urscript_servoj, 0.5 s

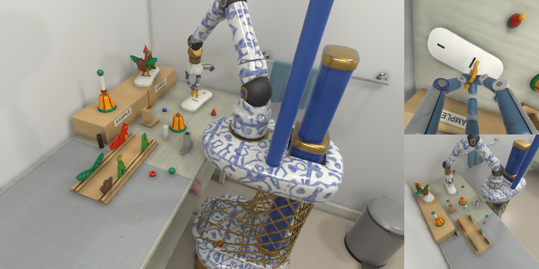R joints 46 37 8 102 -15 36 -106, 428 -333 112, 3 -12 -99, 20 97 -11, 2, tips 0 -11 147, 6 5 145, -6 6 147. Torso joints 531. Base. Camera -36 857 766, 25 -75 -61, -93 -36 6
servoj([0.8079, 0.6416, 0.1437, 1.7832, -0.2698, 0.6367, -1.8525])
rq_move(251)
set_thumb([0.000, -0.011, 0.147])
set_index([0.006, 0.005, 0.145])
set_middle([-0.006, 0.006, 0.147])
set_torso([0.531])
set_base([0.000, 0.000, 0.0000])

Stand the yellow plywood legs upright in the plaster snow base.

servoj([0.8053, 0.6518, 0.1396, 1.7866, -0.2754, 0.6200, -1.8468])
rq_move(255)
set_thumb([-0.001, -0.001, 0.142])
set_index([-0.002, 0.000, 0.139])
set_middle([0.001, -0.001, 0.142])
set_base([0.000, 0.000, 0.0001])
